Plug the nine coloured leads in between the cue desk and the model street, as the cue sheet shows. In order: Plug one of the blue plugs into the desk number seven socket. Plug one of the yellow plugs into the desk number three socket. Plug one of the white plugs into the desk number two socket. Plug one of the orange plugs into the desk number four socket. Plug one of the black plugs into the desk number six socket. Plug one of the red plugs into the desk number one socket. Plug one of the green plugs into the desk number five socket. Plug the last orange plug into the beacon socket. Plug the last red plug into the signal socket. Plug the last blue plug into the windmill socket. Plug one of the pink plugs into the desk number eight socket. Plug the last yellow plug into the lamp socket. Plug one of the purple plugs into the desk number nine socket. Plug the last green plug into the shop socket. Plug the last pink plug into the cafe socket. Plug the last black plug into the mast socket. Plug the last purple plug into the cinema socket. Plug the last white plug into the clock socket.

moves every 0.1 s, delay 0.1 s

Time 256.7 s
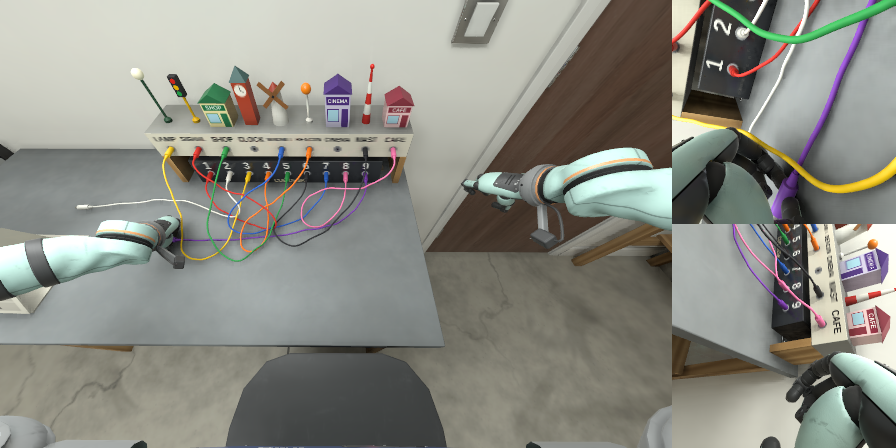C557 R579594325530590530430500571023t513515590i513564591m505537562e629531244 L394626322457590502496500400002t514473589i516452590m505464560e366551249 E500546

L500501497
L500493495m500500497
L500481491i503515492
L501463483500502500500t502486493i503514492m500500497
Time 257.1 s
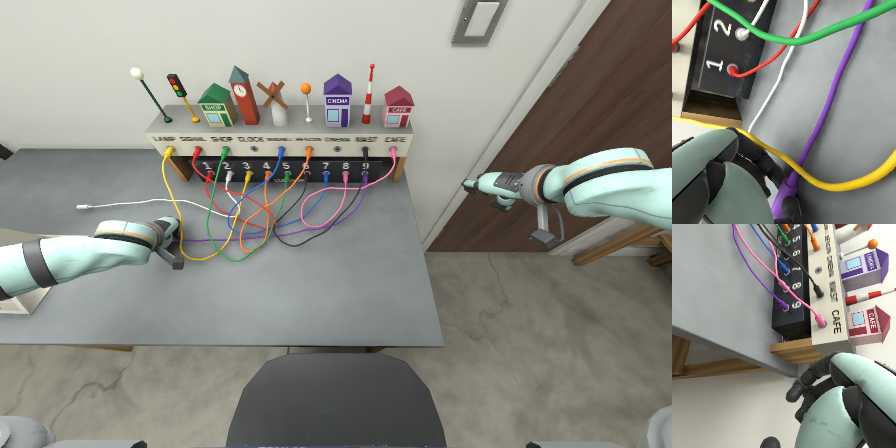C557 R579593325530590530430500571023t513515590i513564591m505537562e630531244 L394625320458591501496500400002t515472590i515453591m505464557e366549249 E500546

L504450477500505500500t501488495i502512494
L510447480500512499500t502487494i503513492m500499498
L517450489500519499500t502485492i503515490
L526456505499522499500t503484492i503516490m500499499
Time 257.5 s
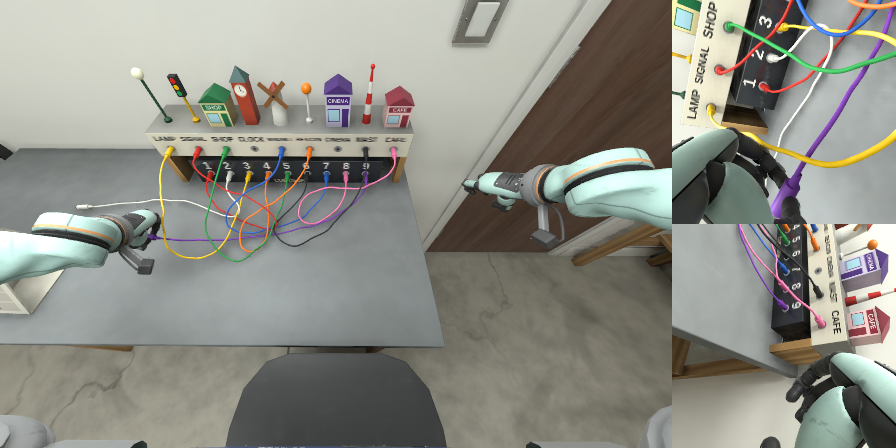C557 R579593325530590530430500571023t513515590i513564591m505537562e630531244 L396606313458591506487501401002t514472590i516453592m505463554e367529240 E500546

L534463520499523499500
L542470528499523498500
L547476528500522498500
L552482522500521499500e500535540
